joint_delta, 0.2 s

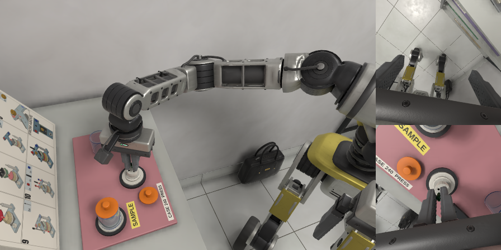R joints 44 66 -27 84 70 -107 -24, 430 -486 84, 0 0 -100, 48 -87 0, 9. L joints 110 8 -84 84 -71 100 -101, 403 -27 251, 0 0 -100, 0 -100 0, 110. Torso joints 403. Base. Camera 666 -169 620, -59 -39 -71, -61 79 7

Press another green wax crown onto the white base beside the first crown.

R490500501500500511500491 B500500500
